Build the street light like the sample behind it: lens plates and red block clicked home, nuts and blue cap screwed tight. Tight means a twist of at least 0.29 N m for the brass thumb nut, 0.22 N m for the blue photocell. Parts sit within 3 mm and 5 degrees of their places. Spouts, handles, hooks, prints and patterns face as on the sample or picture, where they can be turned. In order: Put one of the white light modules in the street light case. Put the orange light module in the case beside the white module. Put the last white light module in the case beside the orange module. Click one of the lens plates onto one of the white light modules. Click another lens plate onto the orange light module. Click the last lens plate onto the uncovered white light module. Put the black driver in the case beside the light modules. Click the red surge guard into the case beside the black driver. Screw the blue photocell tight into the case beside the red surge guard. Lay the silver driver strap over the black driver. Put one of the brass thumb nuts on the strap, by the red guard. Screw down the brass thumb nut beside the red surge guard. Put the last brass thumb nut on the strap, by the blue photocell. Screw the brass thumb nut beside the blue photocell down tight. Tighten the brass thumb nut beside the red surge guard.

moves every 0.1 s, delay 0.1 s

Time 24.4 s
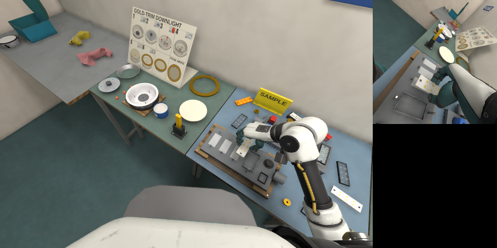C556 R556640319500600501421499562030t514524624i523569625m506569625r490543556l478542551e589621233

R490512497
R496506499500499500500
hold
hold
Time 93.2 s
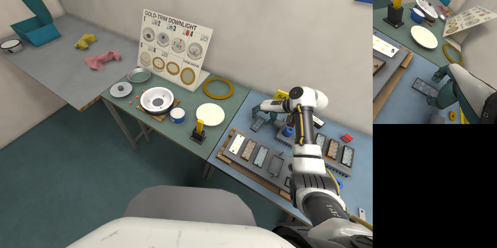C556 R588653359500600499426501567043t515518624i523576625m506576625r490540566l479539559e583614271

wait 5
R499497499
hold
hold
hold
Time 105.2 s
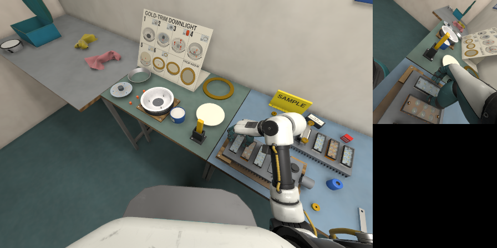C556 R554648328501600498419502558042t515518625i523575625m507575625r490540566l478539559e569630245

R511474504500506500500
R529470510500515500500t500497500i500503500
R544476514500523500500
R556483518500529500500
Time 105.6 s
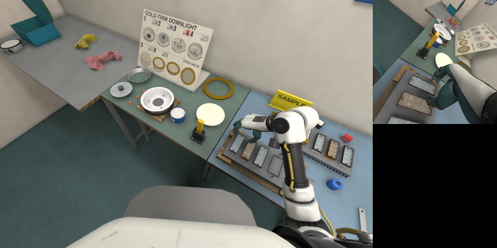C556 R561640330501600498427502568048t515515625i523578625m507579625r490540566l478539559e578626246

R558488519501530500500
R558492519501530500500
R558494519501531500500
R558496519501531499500
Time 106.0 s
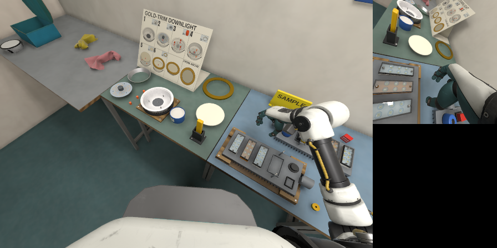C556 R584636338499600498459502591049t515515625i523579625m507579625r490540566l478539559e598614242

R559497520501531499500
R558498520500530499500
R559498520500531499500
R559500519500531499500
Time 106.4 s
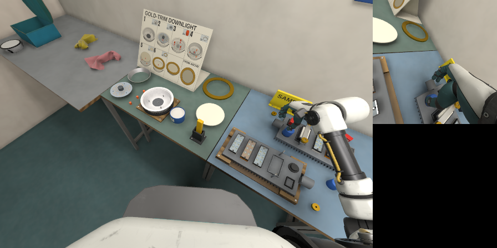C556 R607635346499600499500501600049t515515625i523579625m507579625r490540566l478539559e604608244

R558501519501531499500
R558503519501531499500
R558504519501531499500
R557506519500530499500
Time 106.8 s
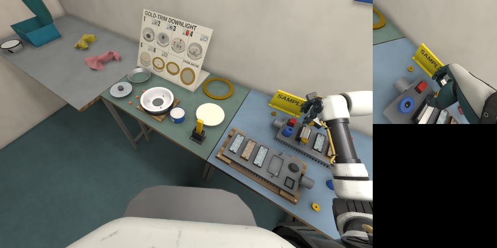C556 R631636353499600500540501591049t515515625i523579625m507579625r490540566l478539559e601608254

R553508518500528499500
R547511516499525498500
R541514514499523498500
R529518510500517499500
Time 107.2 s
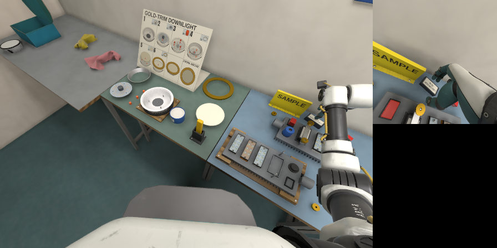C556 R654640361499600500573501568049t515515625i523579625m507579625r490540566l478539559e594603275

R519521507500511499500
R508519503500505499500
R500515501500502499500
R498508499
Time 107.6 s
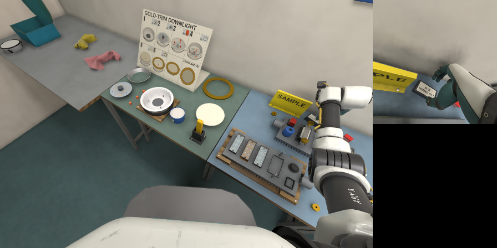C556 R659647363499600500580500560049t515515625i523579625m507579625r490540566l478539559e592599282

hold
hold
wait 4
R498497498
hold
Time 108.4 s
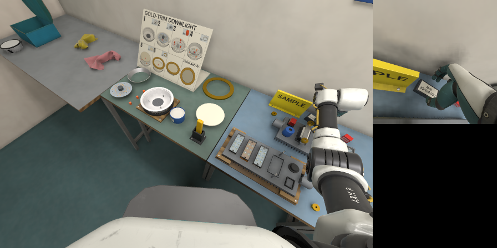C556 R659649363500600500580500560049t515515625i523579625m507579625r490540566l478539559e591599283

hold
hold
R499499497
R499502497
R498507498
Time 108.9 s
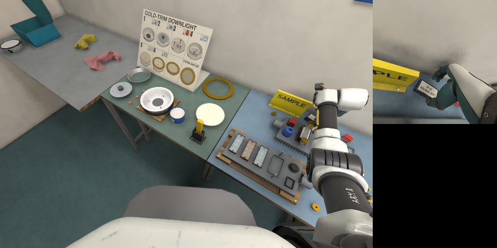C556 R659649362500600500580500560049t515515625i523579625m507579625r490540566l478539559e591599283

R498511499
R498513499
R499512498
R499509499500500499500
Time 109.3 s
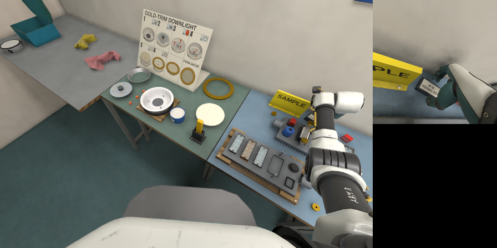C556 R659654362500600500580500560049t515515625i523579625m507579625r490540566l478539559e590599283

R499504499
hold
hold
hold
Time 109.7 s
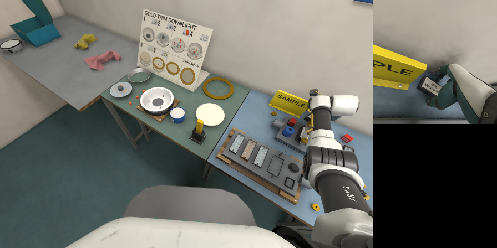C556 R659657362500600500580500560049t515515625i523579625m507579625r490540566l478539559e589599284

Rt500506500i500495500m500495500
hold
Rt500506500i500495500m500495500
Rt500505500i500495500m500495500
Rt500504500i500495500m500495500
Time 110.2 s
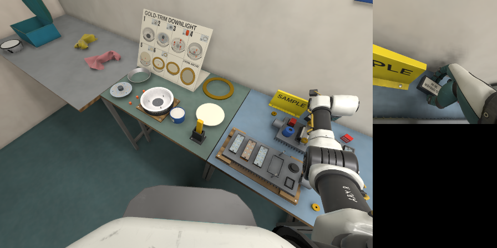C556 R659657362500600500580500560039t515520625i523574625m507575625r490540566l478539559e589599284

Rt500504500i500495500m500495500
Rt500504499i500498499m500498499
Rt501511498i500496499m500496499r500500498l501500498
Rt501517495i499493498m499494497r500500497
Rt501518495i499492498m499492497l501500497
Rt501518496i499490498m499491497r500500497
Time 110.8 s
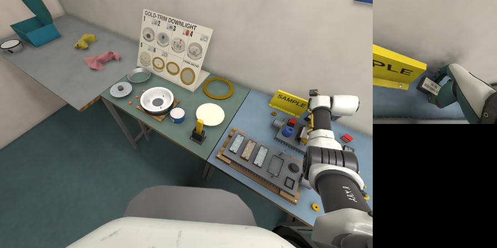C556 R659657362500600500580500560033t515523624i524571625m507571625r490540564l479539558e589599284

Rr500500497l501500498
Rl500500498
Rr500500497l500500498
hold
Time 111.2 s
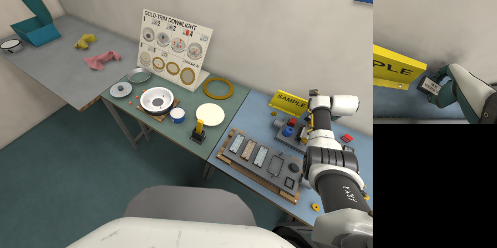C556 R659657362500600500580500560033t515523624i524571625m506571625r490540560l479539554e589599284

Rr500501497l500501498
R498490499
R498477499
R498460498r500501498l500501498
R498447498500501500500
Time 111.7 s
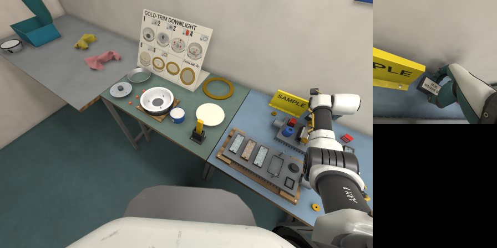C556 R659654362501600500580500560033t515523624i524571625m506571625r490541558l478540553e590600283

R492440498500503500500
R485440499500506500500m500492498r499502499l500501499
R473447500500511500500
R461455501500516501500
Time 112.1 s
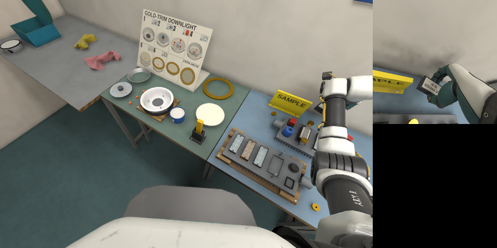C556 R657633362501600500582499557033t515523624i524571625m506571625r490542556l478541551e593599281

R449466501500521501500
R443474501499524500500
R440484501499525500500
R439489501500526501500
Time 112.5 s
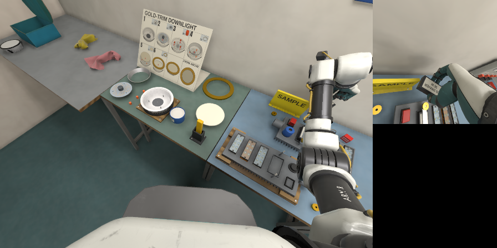C556 R640619362501600500594499534033t515523624i524571625m506571625r489543556l478542550e584602286

R438495501500526501500
R437500501499527500500
R438507501499526500500
R440515501499525500500
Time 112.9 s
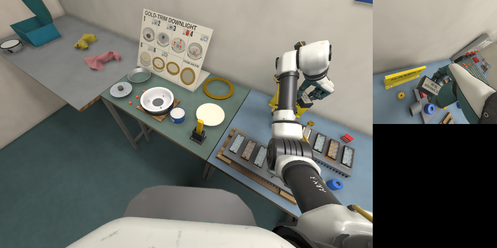C556 R617617363500600500600500500033t515523624i524571625m506571625r489543556l478542550e567604294

R450527501500521500500
R463540500500516500500
R478546499500509500500
R489545499499504501500
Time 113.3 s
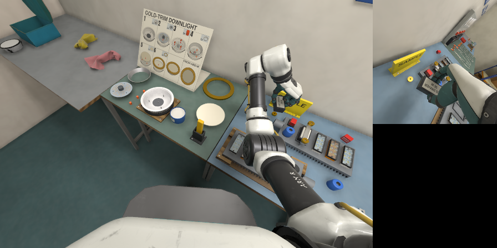C556 R598627363501600500596499471033t515523624i524571625m506571625r489543556l478542550e553605297

R497534499
R499523499
R499512499
R498503499501500500500
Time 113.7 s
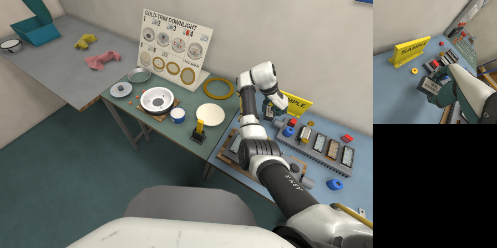C556 R595642363500600499595500468033t515523624i524571625m506571625r489543556l478542550e551608295

hold
hold
hold
R499495500
R499488500e501489501
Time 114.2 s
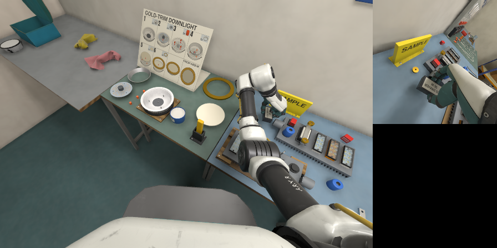C556 R595644363500600500595500468033t515523624i524571625m506571625r489543556l478542550e551608294

R499479500e501479500
R499471499e501472500
R499470498e501472500
R499473498e501474500
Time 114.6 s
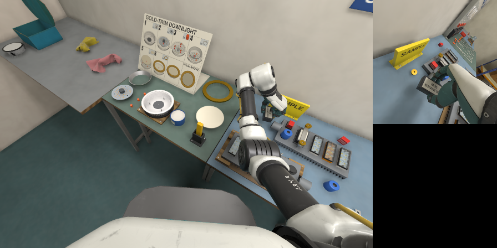C555 R595642364500600500595500468033t515523624i524571625m506571625r489543556l478542550e550607296

R499477499e501475500
R499485499e500477499
hold
Rt503518496
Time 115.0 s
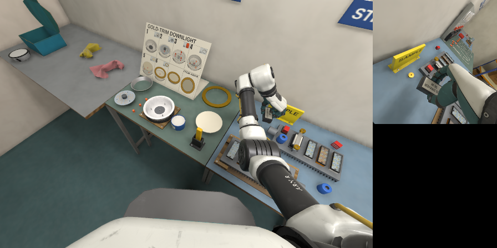C555 R596643365500600500595500468033t515523624i524571625m506571625r489543556l478542550e551607297

hold
hold
hold
hold
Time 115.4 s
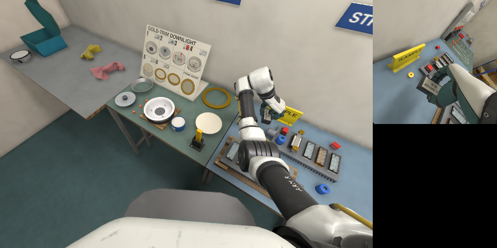C555 R595645365500600500595500468033t516523624i524571625m506571625r489543556l478542550e550607296

B496504493
B489513479
B479524462
B472532448
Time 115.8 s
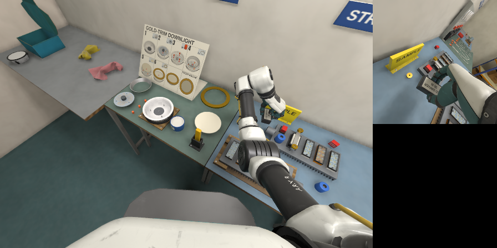C555 R595645365499600499595500468033t516523624i524571625m506571625r489543556l478542550e549607295

Rt500518496 B468537440
B468538439
B471534445
B478526457
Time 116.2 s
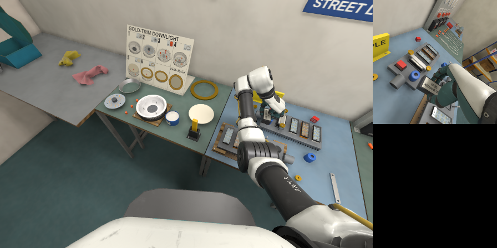C555 R595644365500600500595500468033t515523625i524571625m506571625r489543556l478542550e550608297

B486516473
hold
hold
hold
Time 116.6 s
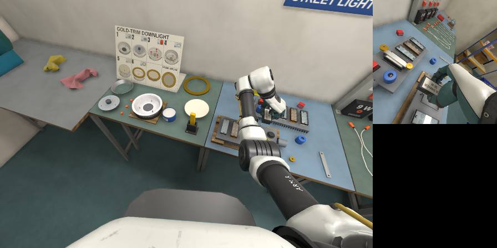C555 R597644366500600500595500468033t515523625i524571625m506571625r489543556l478542550e553607298

hold
hold
hold
hold
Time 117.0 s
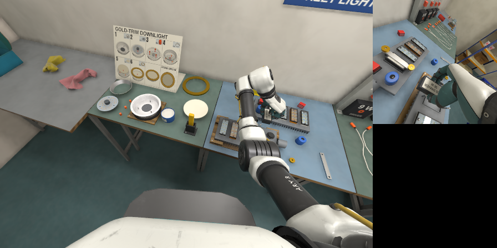C555 R595644365500600500595500468033t515523625i524571625m506571625r489543556l478542550e550607296

hold
hold
hold
hold
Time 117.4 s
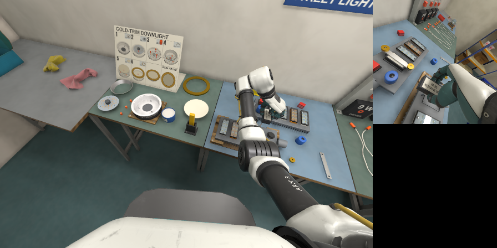C555 R596644365500600500595500468033t515523625i524571625m506571625r489543556l478542550e551607297

R494500487
R488505474
R484515462
R484523461
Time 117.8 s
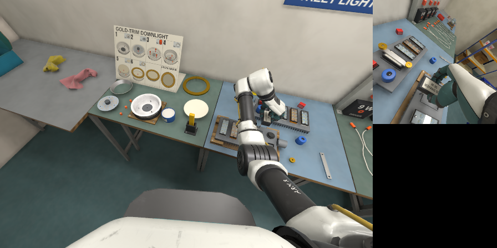C555 R593646359500600500595500468033t515523625i524571625m506571625r489543556l478542550e548614289

R488530469
R492531484
R496525494
R498517498
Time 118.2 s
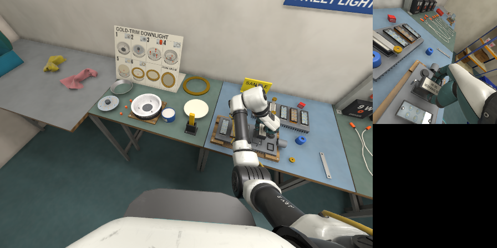C555 R589656350500600500595500468033t515523625i524571625m506571625r489543556l478542550e546621281

R499507499
Rt502518495i498490498
hold
hold
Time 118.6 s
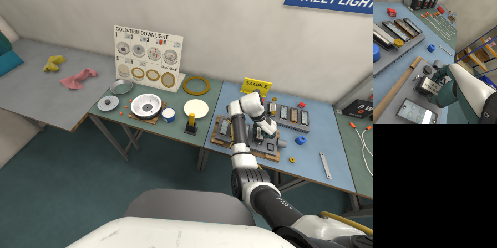C555 R589661349500600500595500468033t515523624i523571625m506571625r489543556l478542550e546622280

hold
hold
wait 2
R500498500501500500500
R501497500504499503500
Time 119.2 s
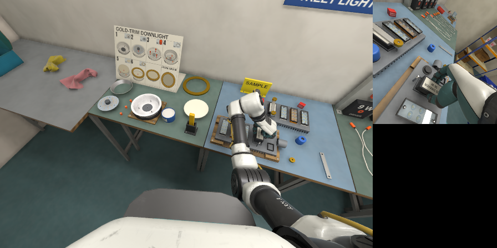C555 R589661350500600500595500468033t515523624i523571626m506571625r489543556l478542550e546622280

R501497499507499506500
R501499499506499505500
R500502499
R500502498
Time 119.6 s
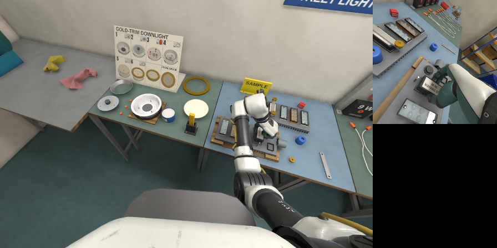C555 R589661350494600507595508469033t515523624i523571626m506571625r489543556l478542550e548623278

R500501497
R500499497
R500499497
R499499499498500498500
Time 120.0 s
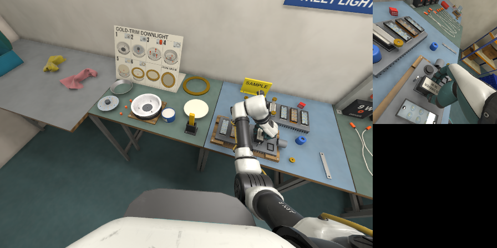C555 R590663349494600507595508469033t515523624i523571626m506571625r489543556l478542550e548623277

R498501500496500497500
R497501501495500495500
R497501501496500495500
R498501501
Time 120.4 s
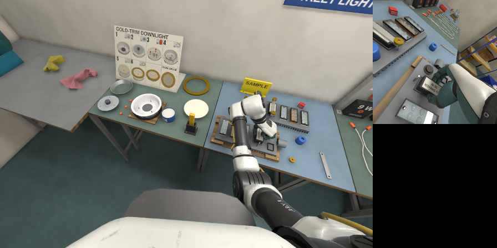C555 R590664349498600502595502469033t515523624i523570626m506571625r489543556l478542550e547623278

R498500501
hold
hold
R499498499
hold
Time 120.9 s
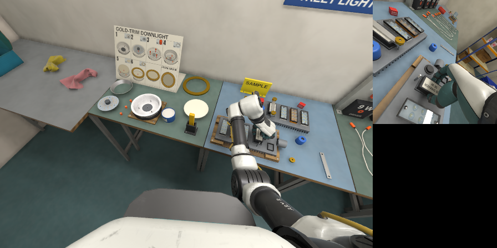C555 R589664350500600501595500469033t515523624i523570626m506571625r489543556l478542550e546622279

Rt500518496
hold
Rt500513497i500493498m500494498
Rt501505499i500498499m500498499
Rt501499500i500501500m500501500
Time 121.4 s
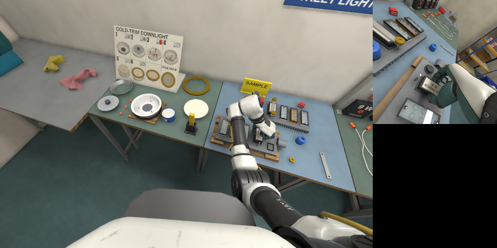C555 R589664350500600501595500469033t515522624i523571625m506571625r489543556l478542550e546622279

Rt501497500i500503500m500503500
Rt500495500i500505500m500505500
Rt500494500i500506500m500506500r500498504l501498504
Rt500496500m500504500r500499503l500499503
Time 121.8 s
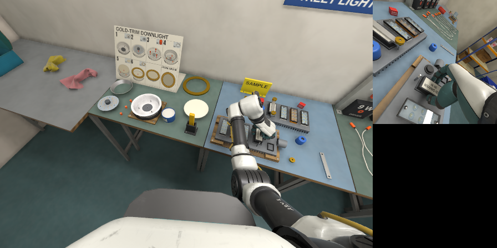C555 R589664350500600501595500469041t515518624i523575625m506575625r489543556l478542551e546622279

Ri501502500r500498507l501498506
Rr500499504l500499502
Rr500500504l500500502
Rr500500502l500500502
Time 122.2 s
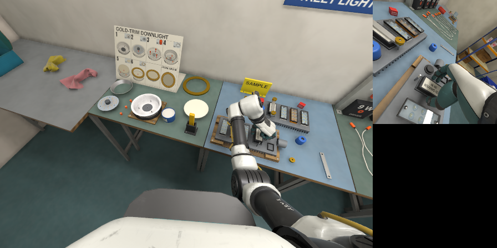C555 R589664350500600501595500469047t515516624i524578625m506578625r490541562l478540556e546622279

Rt500501500r500500502
Rr500500502
Rr500500502l501500502
R502492499500499498500
R507480498500498496500r500499501
R519471496502494492500l501499501
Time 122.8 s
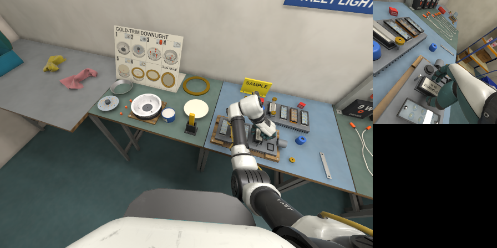C555 R590664350501600501595499469046t515516624i524578625m506578625r490541566l478540559e546622279

R534470493504489487500
R547475490506484483500
R554480488508482480500
R554486488509482480500
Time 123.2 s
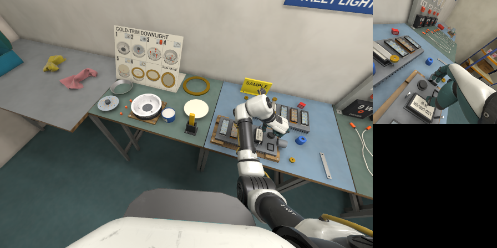C555 R602653348516599506597486481046t515516624i524578625m506578625r490540566l479539560e552625273

R552491489510483481500
R551495489511483482500
R552498489512483483500
R547501490512484486500
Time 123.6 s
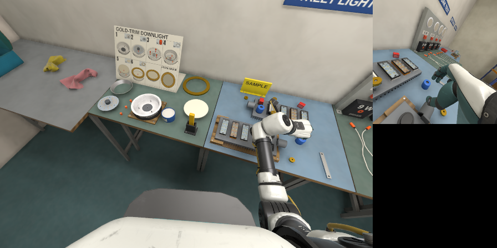C555 R624650345536590525593462501046t515516624i524578625m506578625r490540566l479539560e566629255

R540503491511487488500
R528505493508491492500
R517505496505494495500
R507504499
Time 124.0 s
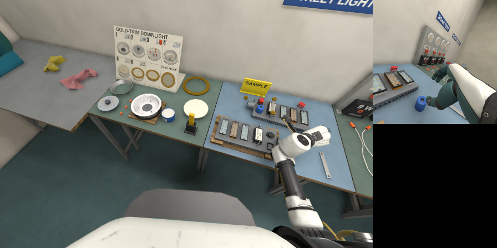C555 R640651343544579544584447511046t515516624i524578625m506578625r490540566l479539560e580626241

R502502500501499499500
hold
hold
hold
